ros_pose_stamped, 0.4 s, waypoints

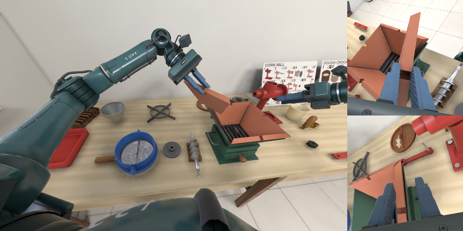R 606 -315 245, 52 59 -61, 38 -80 -45, 30. L 490 8 314, -24 -77 -59, -64 58 -50, 16. Base. Head 14 40. Camera 112 21 500, 74 18 -64, 24 -97 0
right_pose: {position: {x: 0.6065, y: -0.3151, z: 0.2454}, orientation: {x: -0.892, y: -0.108, z: -0.327, w: 0.293}}
right_gripper: {position: 0.0299}
left_pose: {position: {x: 0.4899, y: 0.0080, z: 0.3143}, orientation: {x: 0.264, y: -0.851, z: 0.375, w: 0.255}}
left_gripper: {position: 0.0159}
base: {forward: 0.0000, left: 0.0000, turn_left: 0.000}
head: {pan: 0.242, tilt: 0.699}

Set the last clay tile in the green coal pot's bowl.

right_pose: {position: {x: 0.6062, y: -0.3152, z: 0.2455}, orientation: {x: -0.892, y: -0.108, z: -0.327, w: 0.294}}
left_pose: {position: {x: 0.4839, y: -0.0377, z: 0.3033}, orientation: {x: 0.101, y: -0.897, z: 0.316, w: 0.292}}
left_gripper: {position: 0.0000}
base: {forward: 0.0000, left: 0.0001, turn_left: 0.000}
